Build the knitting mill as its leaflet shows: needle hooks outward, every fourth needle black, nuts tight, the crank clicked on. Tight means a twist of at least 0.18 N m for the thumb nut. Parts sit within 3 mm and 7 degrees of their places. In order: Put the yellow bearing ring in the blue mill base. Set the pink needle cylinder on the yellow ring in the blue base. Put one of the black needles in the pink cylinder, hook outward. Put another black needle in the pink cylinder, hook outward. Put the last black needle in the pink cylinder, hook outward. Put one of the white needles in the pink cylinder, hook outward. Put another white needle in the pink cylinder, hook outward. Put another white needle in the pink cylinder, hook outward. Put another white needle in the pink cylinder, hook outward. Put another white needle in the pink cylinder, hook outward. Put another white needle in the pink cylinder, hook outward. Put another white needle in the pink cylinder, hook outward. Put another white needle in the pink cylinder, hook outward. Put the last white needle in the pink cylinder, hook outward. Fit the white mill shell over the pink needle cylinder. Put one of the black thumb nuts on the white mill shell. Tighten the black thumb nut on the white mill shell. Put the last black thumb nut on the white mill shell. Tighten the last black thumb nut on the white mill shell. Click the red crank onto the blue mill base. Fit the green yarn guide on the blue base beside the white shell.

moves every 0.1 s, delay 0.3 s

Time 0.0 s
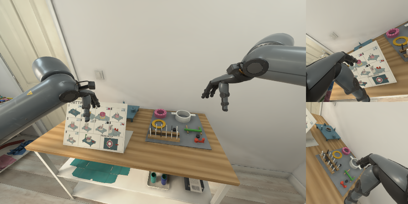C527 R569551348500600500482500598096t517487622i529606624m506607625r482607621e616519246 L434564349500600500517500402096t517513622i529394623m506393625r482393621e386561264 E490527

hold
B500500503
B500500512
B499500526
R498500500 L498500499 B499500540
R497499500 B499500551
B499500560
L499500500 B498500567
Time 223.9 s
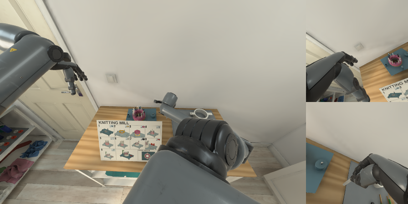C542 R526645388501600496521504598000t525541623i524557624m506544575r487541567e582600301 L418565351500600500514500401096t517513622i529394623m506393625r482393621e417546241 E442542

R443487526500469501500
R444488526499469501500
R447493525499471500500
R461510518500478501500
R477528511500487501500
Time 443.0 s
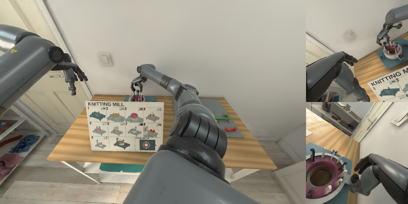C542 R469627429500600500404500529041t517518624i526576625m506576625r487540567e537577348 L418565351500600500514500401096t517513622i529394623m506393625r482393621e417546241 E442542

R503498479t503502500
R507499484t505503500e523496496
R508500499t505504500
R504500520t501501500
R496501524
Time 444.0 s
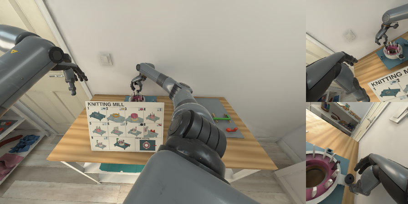C542 R467628429500600500404500529043t516516624i526576625m506576625r487540567e537576348 L418566351500600500514500401096t517513622i529394623m506393625r482393621e418546240 E442542

R508499498t504504500
R503500520t501501500
R496501525
R490501510t499500500
R491500493
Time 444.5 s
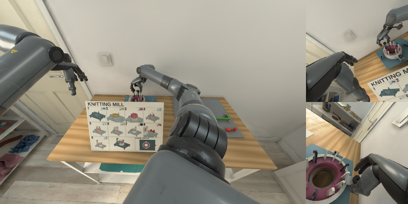C542 R469627427500600500404500529042t518518624i526576625m506576625r487540567e541576348 L418565351500600500514500401096t517513622i529394623m506393625r482393621e417546241 E442542

R497498482
R503498479
R507499484t505504500
R508500499t504504500
R503500520t501501500
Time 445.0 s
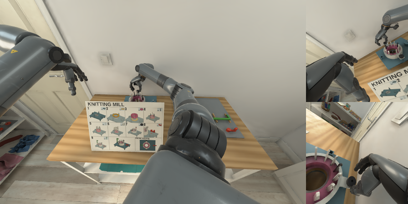C542 R467628425500600500404500529045t513514624i526576625m506576625r487540567e542577347 L418565351500600500514500401096t517513622i529394623m506393625r482393621e417546241 E442542

R496500524
R490501510
R491500493
R497498482
R503498479
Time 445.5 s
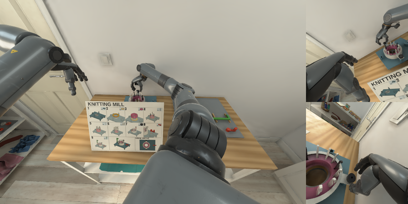C542 R468628429500600500404500529042t517518624i526576625m506576625r487540567e536576348 L418565351500600500514500401096t517513622i529394623m506393625r482393621e417546240 E442542

R507498483
R508499498t503504500
R503501520t501501500
R496501525
R490501510t499500500
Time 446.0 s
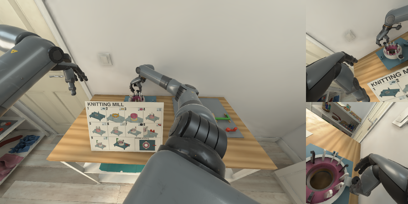C542 R469627423500600500404500529042t517517624i526576625m506576625r487540567e544577347 L418565351500600500514500401096t517513622i529394623m506393625r482393621e417546241 E442542

R492500493
R497498482
R502498479e525498495
R507499484t505503500
R508500499t505504500
